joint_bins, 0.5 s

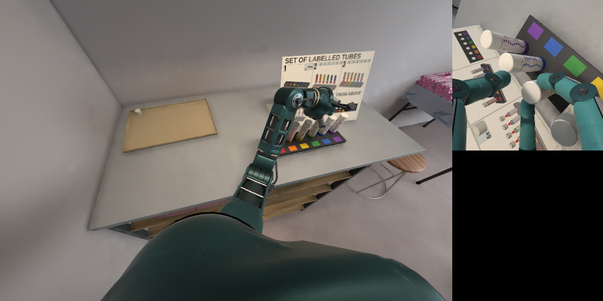R joints 44 47 96 -47 -74 -154, 411 -522 133, 0 -64 -77, -1 77 -64, 34, tips 0 -31 152, 19 11 155, -20 11 155. Torso joints 497. Base. Head -18 53. Camera 99 -23 533, 56 -19 -80, -32 -95 0

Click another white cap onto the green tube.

128 128 130 128 127 127 64 128 126 128 138 133 132 119 133 131 128 128 128 128 128 128
